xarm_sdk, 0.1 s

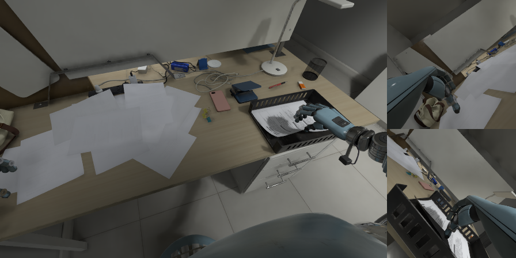R 392 -583 818, 33 -8 -94, 94 17 31, 32, tips 16 65 127, 25 113 128, 7 113 127, -11 114 122, -27 116 106. L 429 406 903, 40 -8 -91, -90 18 -41, 48, tips 16 -57 128, 25 -121 127, 6 -121 127, -11 -122 122, -27 -125 106. Camera 116 -23 1345, 58 -19 -79, -31 -95 0
right.set_servo_cartesian([392.3, -583.2, 817.9, 161.8, 7.5, 97.7])
right.set_gripper_position(253)
right.move_thumb(16.3, 64.6, 126.9)
right.move_index(24.8, 113.1, 127.5)
right.move_middle(6.6, 113.4, 127.3)
right.move_ring(-11.4, 113.7, 122.5)
right.move_little(-27.3, 116.4, 106.4)
left.set_servo_cartesian([429.2, 406.4, 902.7, -156.1, -0.2, -101.1])
left.set_gripper_position(377)
left.move_thumb(15.9, -56.6, 127.7)
left.move_index(24.8, -120.9, 127.4)
left.move_middle(6.4, -121.0, 127.0)
left.move_ring(-11.2, -122.0, 122.3)
left.move_little(-27.4, -124.6, 106.0)

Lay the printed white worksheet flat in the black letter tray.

right.set_servo_cartesian([385.2, -583.3, 824.2, 163.2, 7.0, 97.9])
right.set_gripper_position(251)
right.move_thumb(16.2, 65.0, 127.0)
right.move_index(24.8, 112.9, 127.5)
right.move_middle(6.7, 114.0, 127.5)
right.move_ring(-11.4, 113.6, 122.5)
right.move_little(-27.8, 116.5, 106.1)
left.set_servo_cartesian([429.2, 406.6, 902.6, -156.1, -0.2, -101.1])
left.set_gripper_position(380)
left.move_thumb(15.8, -56.9, 127.7)
left.move_index(24.8, -120.6, 127.4)
left.move_middle(6.3, -120.7, 127.3)
left.move_ring(-11.2, -121.6, 122.3)
left.move_little(-27.4, -124.5, 106.0)
